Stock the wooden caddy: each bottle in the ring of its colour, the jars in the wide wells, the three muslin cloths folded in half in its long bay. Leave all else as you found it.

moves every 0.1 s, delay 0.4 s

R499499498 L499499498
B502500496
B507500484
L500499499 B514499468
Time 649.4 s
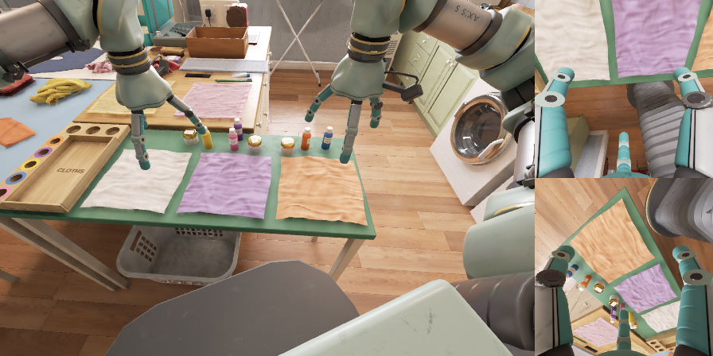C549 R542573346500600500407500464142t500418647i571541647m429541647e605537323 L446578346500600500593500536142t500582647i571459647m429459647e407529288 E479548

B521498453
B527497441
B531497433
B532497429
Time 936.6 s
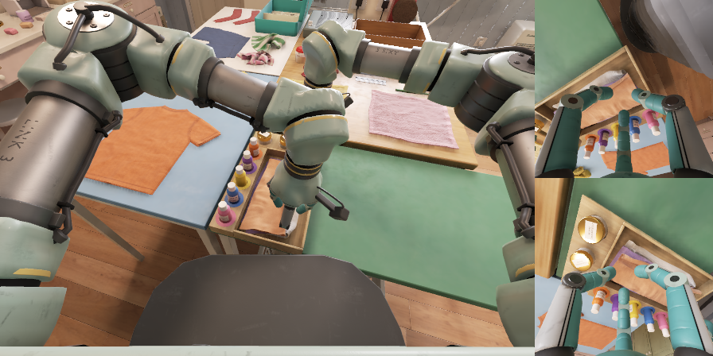C552 R527605363494600502472500404033t500478647i522513646m477513647e586543318 L514605308493600502472500404033t500521647i523487646m477487647e451531321 E500552

R482517499499481496500 L467463503499498495500t500527500i524486500m476486500
R480518499499480496500 L462465502499496496500t500524500i524486500m476486500
R480518499500480496500 L457472500499493497500t500527499i521488500m478488500e449491488
R480518499500480496500 L453479499499490499500t500517500i516490499m484490499e447495487
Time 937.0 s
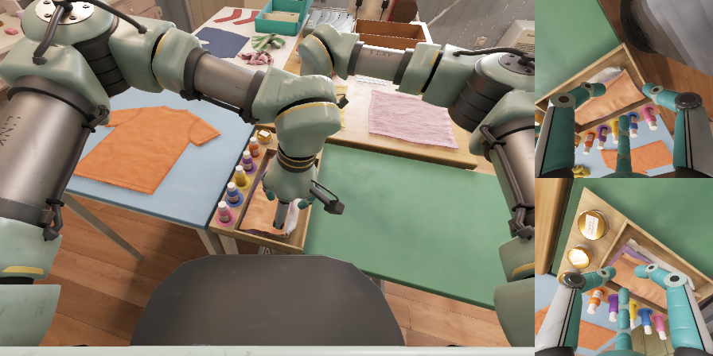C552 R524607363495600501479500402033t500478647i522513646m477513647e584543319 L511600309495600501472500404068t500543647i536479647m464479647e447529320 E500552

R481519499500479496500 L450485498499487500500
R482519499499480496500 L447487497500486500500t500503499
R486523499499485497500 L447489497500485500500m499500500
R491526499500490498500 L446489497500485500500t500501499
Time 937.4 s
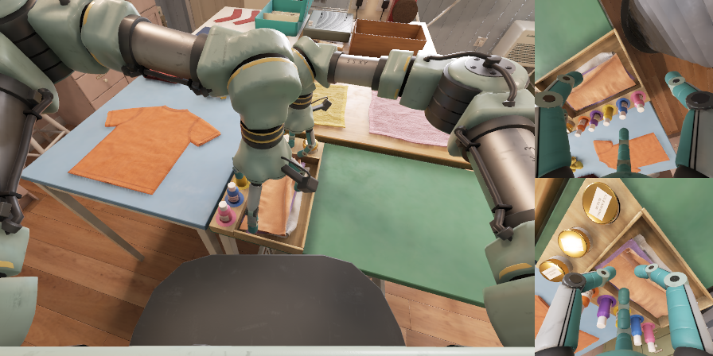C552 R519613363499600499500499400033t500478647i522513646m477513647e577545321 L499590310500600501476501403135t500577647i565463647m435463648e432523317 E500552

R495526499 L447490497500485501500
R499521499 L448490497500486501500
R500514499 L452490497500487501500
R501508499 L457491497500488500500
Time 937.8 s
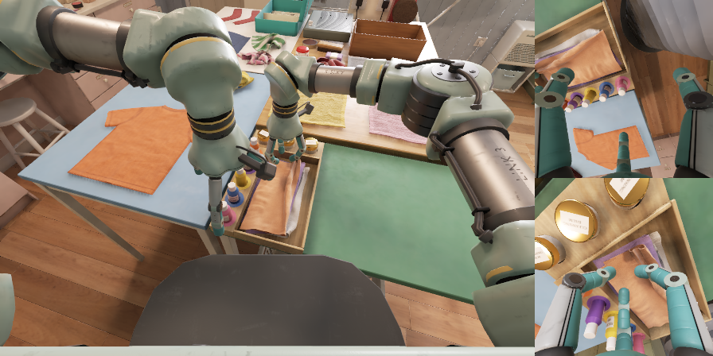C552 R514620363503600499520498402033t500478647i522513646m477513647e569548322 L483586309501600500491500400142t500582646i571459646m429459647e415522312 E500552

R501504499 L466493497500490500500
R501503498 L475495497500493500500
L486496498500496501500
hold
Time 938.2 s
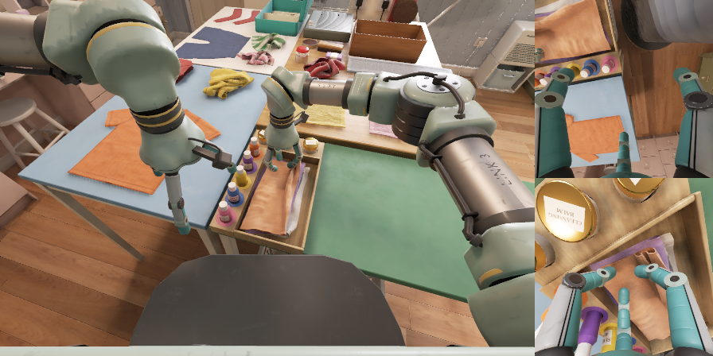C552 R513627363504600499523498403033t500478647i522513646m477513647e567552323 L466583309500600500507500400142t500582646i571459646m429459647e399522302 E500552

hold
R501499499
hold
hold
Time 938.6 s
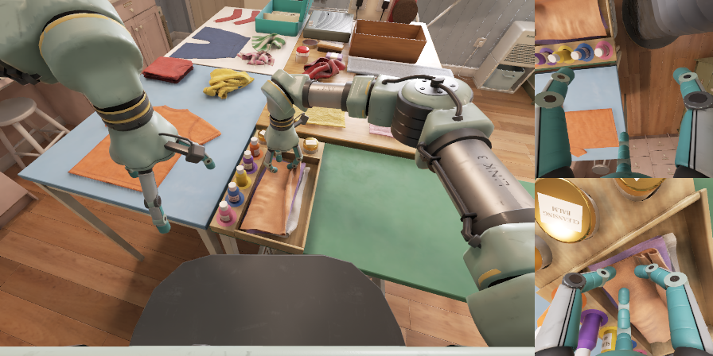C552 R513628363504600499523498403033t500478647i522513646m477513647e567553323 L458582308500600500514500401142t500582646i571459646m429459647e390522295 E500552

hold
hold
R502499499 L502499499
L503499499
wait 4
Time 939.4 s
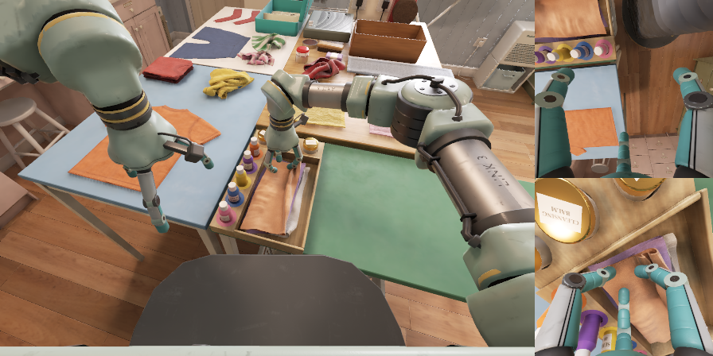C552 R513628363504600499523498403033t500478647i522513646m477513647e567554323 L458582308500600500515500401142t500582646i571459646m429459647e390522295 E500552

hold
hold
hold
R501500498
R501501498
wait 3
R501499499i507504501
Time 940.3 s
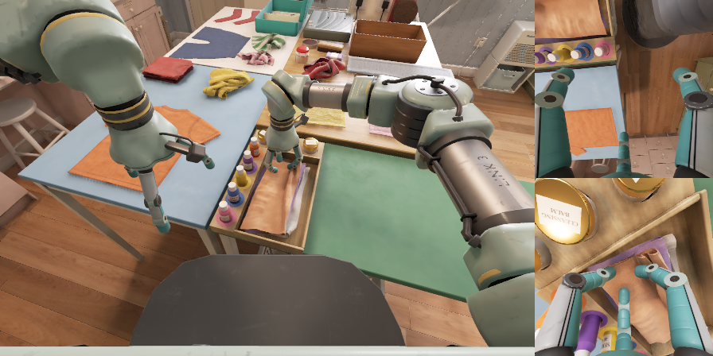C552 R513629363504600499523498403033t500478647i522513646m477513647e567554323 L458582309500600500515500401142t500582646i571459646m429459647e390522295 E500552

Ri514508502
Ri516509503
Ri517509502
Ri517509501
Ri517510500
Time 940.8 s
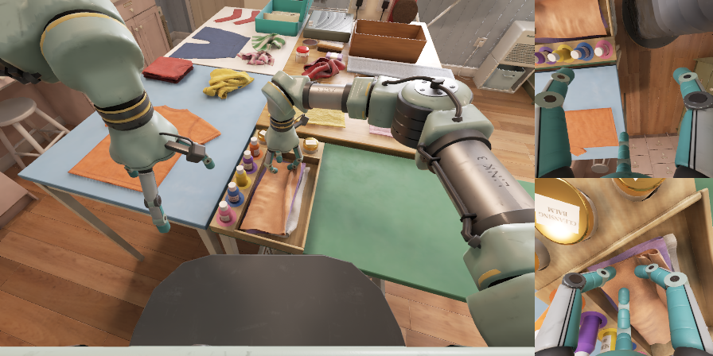C552 R513629363504600499523498403034t500478647i523514646m477513647e567554323 L458582309500600500515500401142t500582646i571459646m429459647e390522295 E500552

Ri516509499
Ri514508497
hold
hold
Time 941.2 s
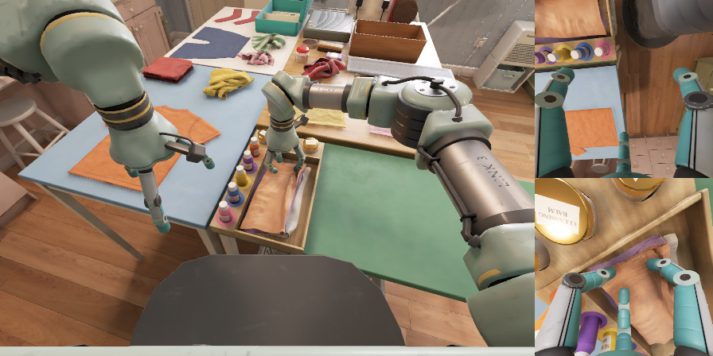C552 R513629363504600499523498403047t500479647i541524649m478513647e567554323 L458582309500600500515500401142t500582646i571459646m429459647e390522295 E500552

R501498499i504502499
R501493499
R501487499
R501477498
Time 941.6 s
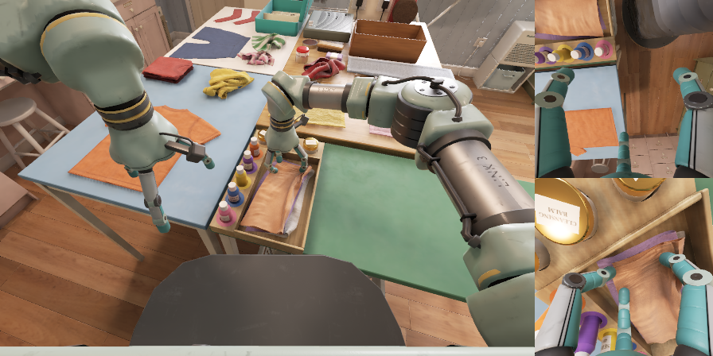C552 R513629363504600499523498403059t500478647i556533647m478514647e567554323 L458582309500600500515500401142t500582646i571459646m429459647e390522295 E500552

R501469498
R502463497
R503461497
R504460496
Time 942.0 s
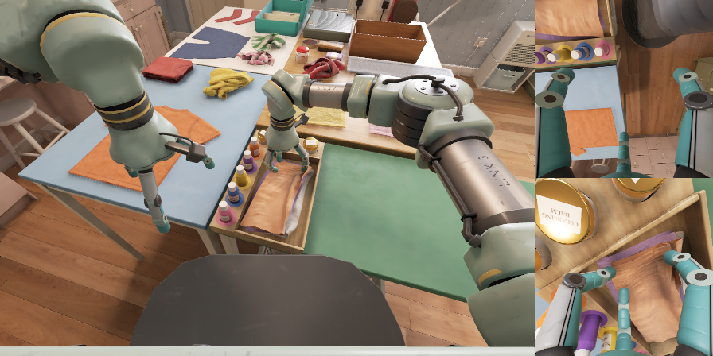C552 R513628363504600499523498403062t500478647i559534647m477513647e567553323 L458582309500600500515500401142t500582646i571459646m429459647e390522295 E500552

R505461495
R505463495
R505467495
R504474496
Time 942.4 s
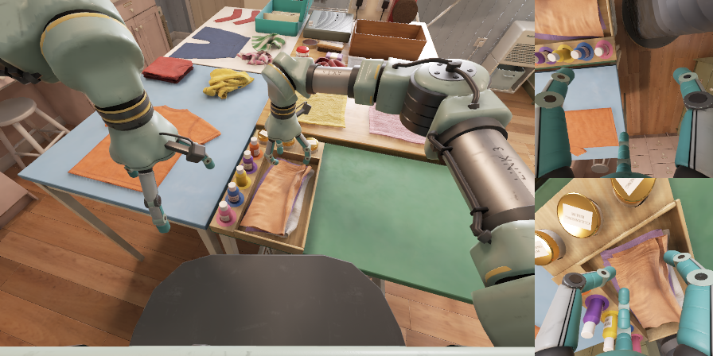C552 R513618362504600499523499403062t500478647i560534647m477513647e568546322 L458582309500600500515500401142t500582646i571459646m429459647e390522295 E500552

R503481497
R502488498
hold
hold
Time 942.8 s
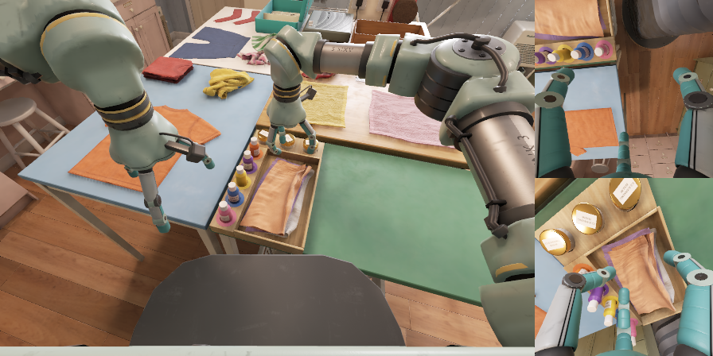C552 R515606361504600499523499403062t500478647i560534647m477513647e570539322 L458582309500600500515500401142t500582646i571459646m429459647e390522295 E500552

hold
hold
R506494494t500479500i477487500m486508500
R512488489t500472500i485491500m478512500
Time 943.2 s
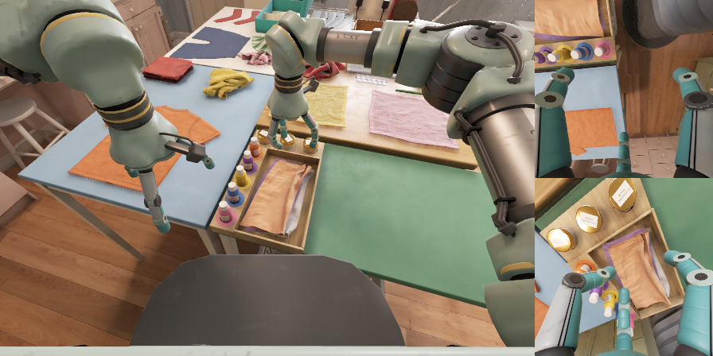C552 R515602361504600499523498403062t500478647i560534647m477513647e571536321 L458582309500600500515500401142t500582646i571459646m429459647e390522295 E500552

R522479481t500468500i496497500m473515500
R530473474t500470499i513508499m474515499
R535472467500504501500t500471499i521512499m475515499
R537475461500507501500t500477500i521512499m478513499
R536481456500511501500t500485500e549496481
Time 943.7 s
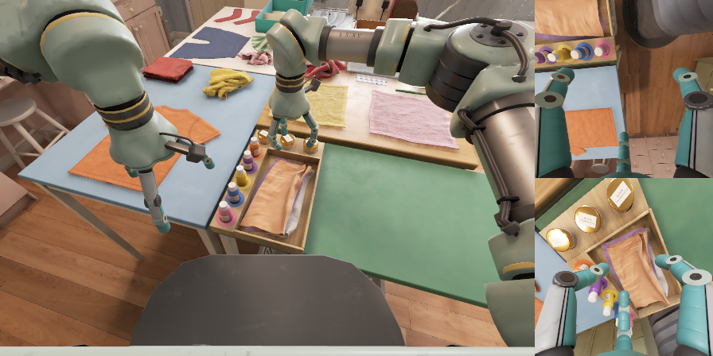C552 R516601360504600499523498403070t500462647i546526647m467519647e573535321 L458582309500600500515500401142t500582646i571459646m429459647e390522295 E500552

R536486453500514501500i507504500
R535490451500516501500t500497499
R535491450500516501500
R535491450500516501500
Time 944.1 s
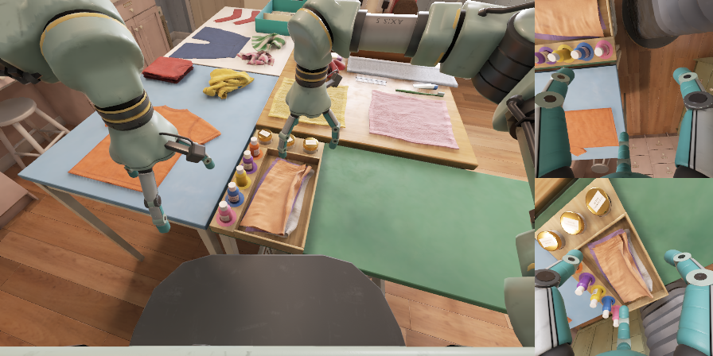C552 R526593351503600500520499402133t500425647i564537647m436537647e586529316 L458582309500600500515500401142t500582646i571459646m429459647e390522295 E500552

R535491450500516500500
R535491450500517500500
R534491450500516501500
R531492453500515501500
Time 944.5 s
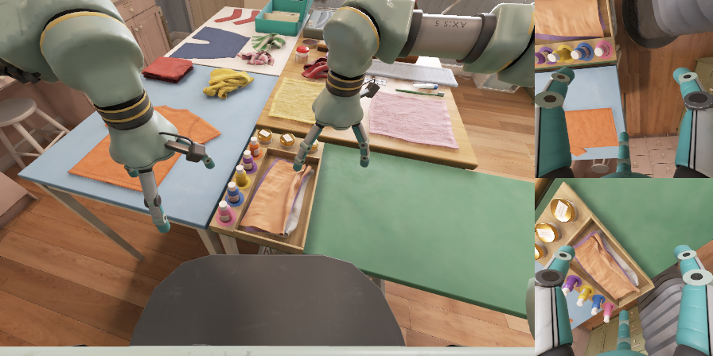C552 R537589336502600500504500400142t500418647i572541646m429541646e601529309 L458582309500600500515500401142t500582646i571459646m429459647e390522295 E500552

R528493458499514501500
R522494467499511500500
R516496476499508500500
R509497486
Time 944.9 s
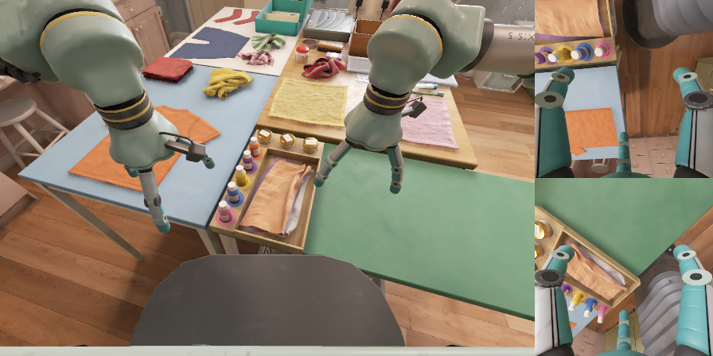C552 R548586321501600501486501401142t500418646i571541647m429541646e615530300 L458582309500600500515500401142t500582646i571459646m429459647e390522296 E500552

R504498493500502500500
hold
hold
hold
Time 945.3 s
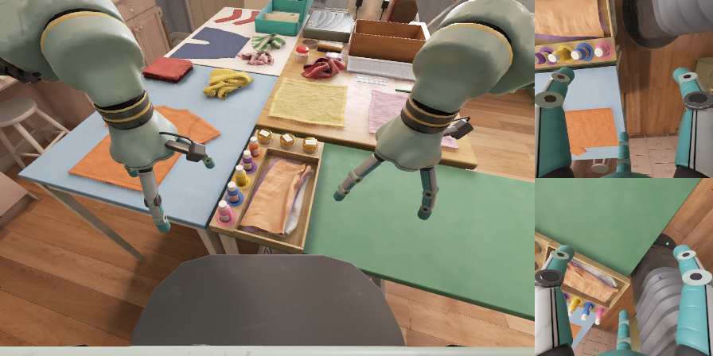C552 R556585310500600500473500404142t500418646i571541647m429541646e623531292 L458582309500600500515500401142t500582646i571459646m429459647e390522296 E500552

hold
hold
R499499499
hold
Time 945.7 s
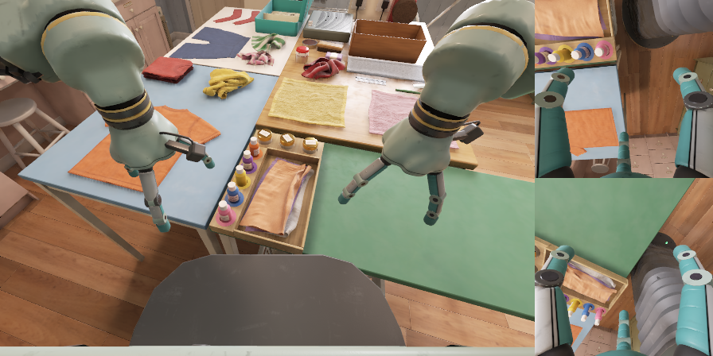C552 R557584308500600500472500404142t500418646i571541647m429541646e625531291 L458582309500600500515500401142t500582646i571459646m429459647e390522296 E500552

hold
hold
hold
hold
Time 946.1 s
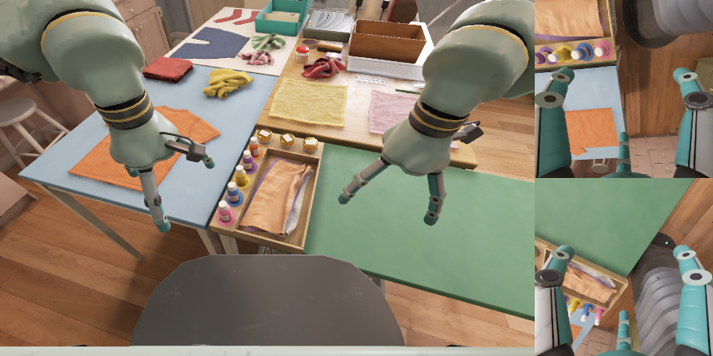C552 R557584308500600500472500404142t500418646i571541647m429541646e625531291 L458582309500600500515500401142t500582646i571459646m429459647e390522296 E500552

hold
hold
hold
hold
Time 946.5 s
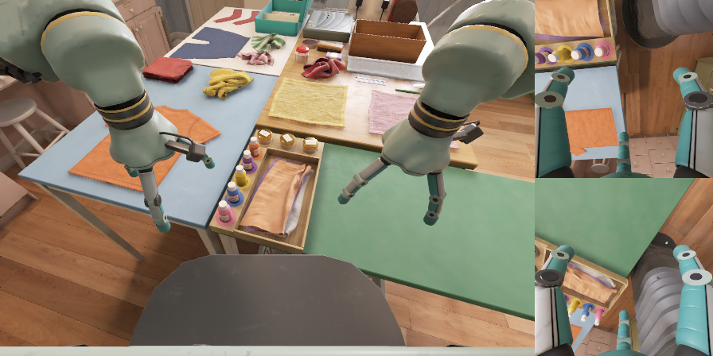C552 R557584308500600500472500404142t500418646i571541647m429541646e625531291 L458582309500600500515500401142t500582646i571459646m429459647e390522296 E500552

done
